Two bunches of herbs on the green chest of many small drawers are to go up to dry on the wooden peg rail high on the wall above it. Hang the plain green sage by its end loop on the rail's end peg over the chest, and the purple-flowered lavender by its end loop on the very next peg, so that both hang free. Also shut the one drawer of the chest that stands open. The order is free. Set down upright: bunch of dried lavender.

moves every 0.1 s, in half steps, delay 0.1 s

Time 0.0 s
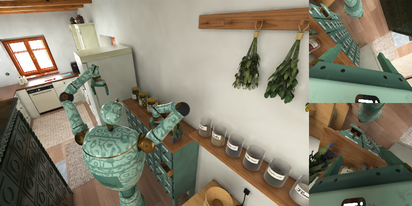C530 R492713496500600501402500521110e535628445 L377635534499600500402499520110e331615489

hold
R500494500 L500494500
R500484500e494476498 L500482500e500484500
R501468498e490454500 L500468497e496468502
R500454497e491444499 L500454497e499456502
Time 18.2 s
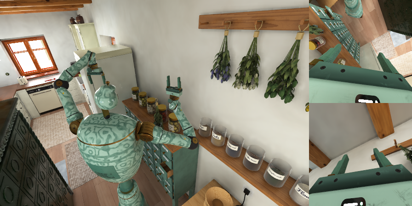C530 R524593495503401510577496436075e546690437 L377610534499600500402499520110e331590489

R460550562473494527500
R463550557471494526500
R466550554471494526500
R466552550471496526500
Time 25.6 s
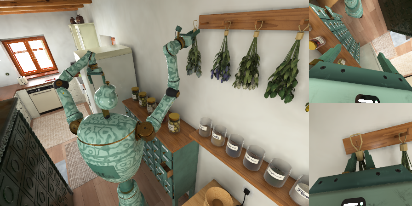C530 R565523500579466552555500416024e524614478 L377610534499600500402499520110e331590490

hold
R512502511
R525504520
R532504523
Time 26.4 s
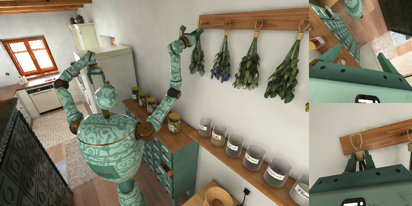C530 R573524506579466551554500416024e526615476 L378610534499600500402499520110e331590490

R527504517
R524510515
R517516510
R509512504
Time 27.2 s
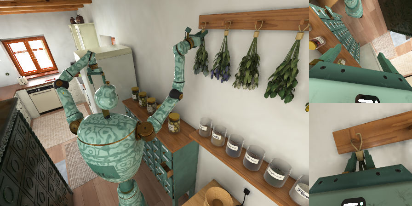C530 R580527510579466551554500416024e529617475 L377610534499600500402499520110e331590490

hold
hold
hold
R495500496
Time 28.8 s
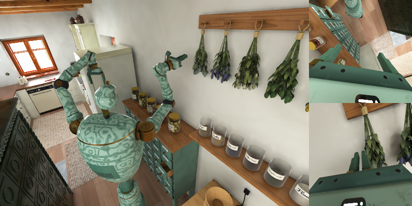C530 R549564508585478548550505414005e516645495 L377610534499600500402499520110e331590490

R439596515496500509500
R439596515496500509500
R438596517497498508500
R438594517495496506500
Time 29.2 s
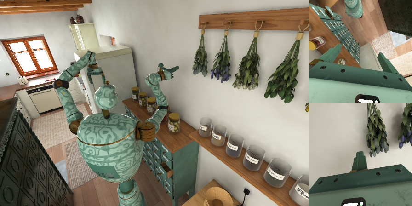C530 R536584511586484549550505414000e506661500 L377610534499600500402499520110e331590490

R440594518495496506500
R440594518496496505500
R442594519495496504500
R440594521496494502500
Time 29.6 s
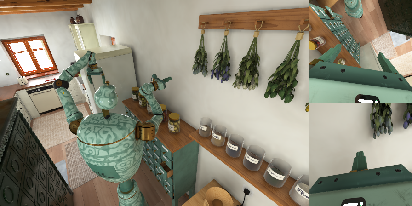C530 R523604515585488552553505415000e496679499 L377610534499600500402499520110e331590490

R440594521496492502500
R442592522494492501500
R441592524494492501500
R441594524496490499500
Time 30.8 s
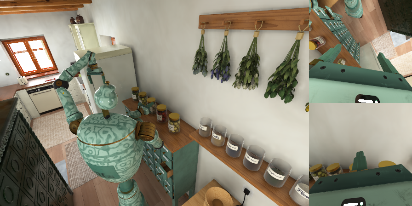C530 R484664530570488571571495429000e492720465 L377610533499600500402499520110e331590490

R442592529496482492500
R443594528494480491500
R444594526494480491500
R445596525494482491500
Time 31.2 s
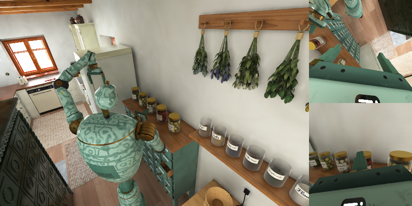C530 R472684537559486579578488439000e495723459 L377610534499600500402499520110e331590490

R446598523494482491500
R450600518494482491500
R455604512493484493500e500504493
R462606505491486496500e496504492
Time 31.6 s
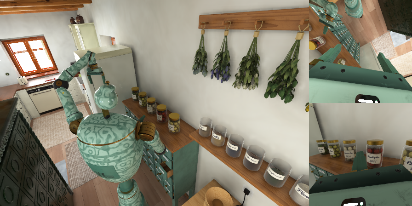C530 R459708542546485587585480452000e495724455 L377610534499600500402499520110e331590490

R473608493490490500500e490508483
R481610482488494503500e484512474
R492610470487500508500e482516467
R504608461487506511500
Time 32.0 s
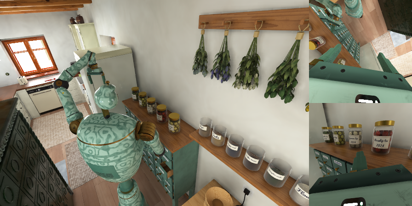C530 R454728540541491591588476458000e493725452 L377610534499600500402499520110e331590490

R512606452486510512500
R517602446485512517500
R522600442484514518500
R526598440484516518500
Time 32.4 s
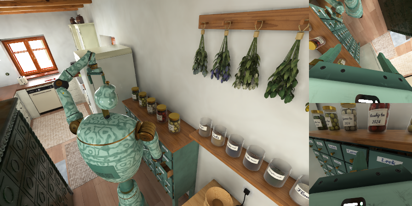C530 R456751531547503588587481455000e488729443 L377610534499600500402499520110e331590490

R528596437486518519500
R530596435485520521500
R531594433485520521500
R532594432486520522500
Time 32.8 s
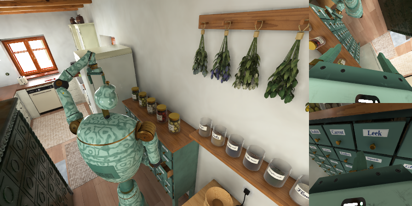C530 R463774516557521579582489444000e483731431 L377610533499600500402499520110e331590490

R533594430486522522500e489502475
R533592430485522521500
R533590430485522521500
R532592429486522522500
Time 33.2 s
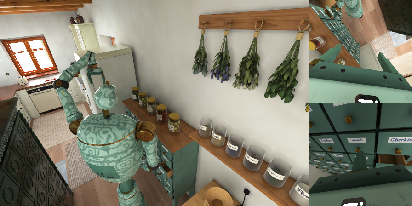C530 R469792503563536569575494434000e481731427 L377610533499600500402499520110e331590490

R532590429486520522500
R532588429486520522500
R531584433488520521500
R526578440489518519500
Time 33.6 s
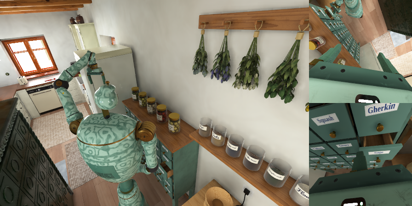C530 R476811488565552555565499424000e479731424 L377610533499600500402499520110e331590490

R520556455491514513500
R513536472493510510500
R510526480494506508500
R508522481495504506500
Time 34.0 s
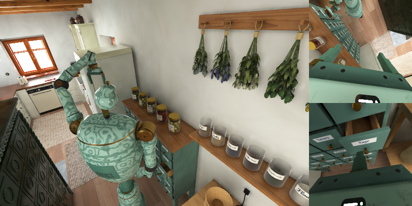C530 R481824478565562545557500418000e477731425 L377610533499600500402499520110e331590490

R504514488498504503500
R501506496
hold
hold
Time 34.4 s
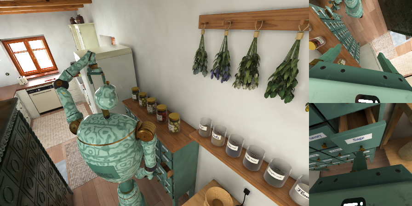C530 R482827476564564542554500416000e476731426 L377610533499600500402499520110e331590490

R525498510
R548498520
R552498523
R544500522
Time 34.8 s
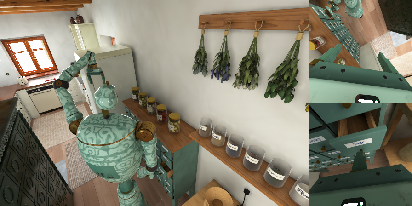C530 R488827478564564542554500416000e481731427 L377610533499600500402499520110e331590490

R538500523
R534498522
R535498523
R535498523
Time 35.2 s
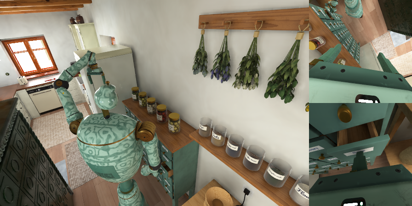C530 R495827482564565541554500416000e485731429 L377610533499600500402499520110e331590490

R532500521
R525500516
R521500512
R519498511
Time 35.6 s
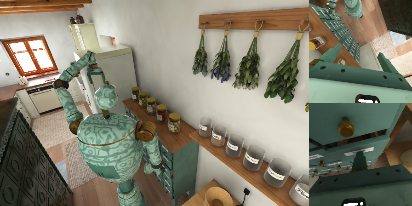C530 R502827487564565541554500416000e488730431 L377610534499600500402499520110e331590490

R517498510
R517500510
hold
R505500504500498500517
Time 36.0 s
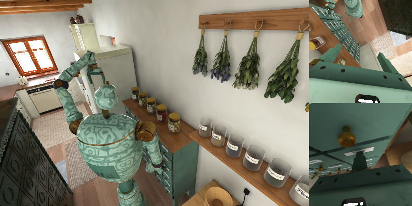C530 R504827488564565541554500416000e489730432 L377610533499600500402499520110e331590490

R490496493
R471494482500500500532
R452494468
R443490463501500498514
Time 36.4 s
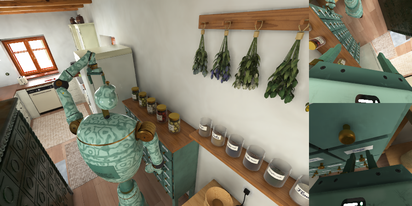C530 R502826487564565542555500416041e489730430 L378610534499600500402499520110e331590490

R449490465
R460492474e488500486
R478496486
hold
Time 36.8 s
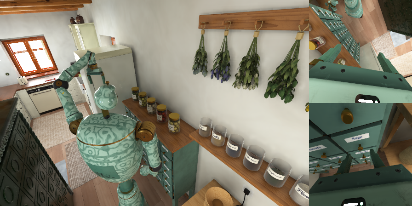C530 R491824480564564542555500416055e485731425 L377610533499600500402499520110e331590490

hold
hold
hold
hold
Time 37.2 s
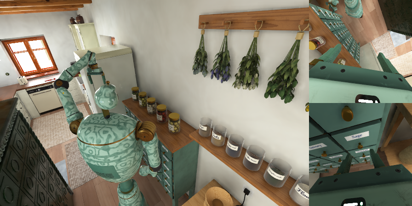C530 R491825480564564542555500416055e485731425 L377610534499600500402499520110e331590490

hold
hold
hold
hold
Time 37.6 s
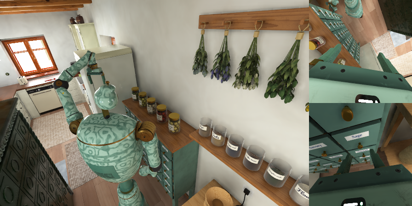C530 R491824480564564542555500416055e485731425 L377610533499600500402499520110e331590490

hold
hold
hold
hold
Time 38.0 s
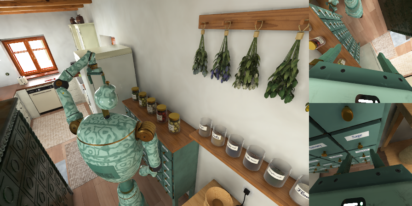C530 R491824480564564542555500416055e485731425 L377610533499600500402499520110e331590490

hold
hold
hold
hold
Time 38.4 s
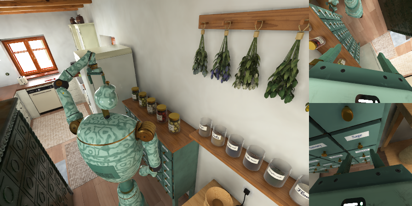C530 R491825480564564542555500416055e485731425 L377610533499600500402499520110e331590490

done
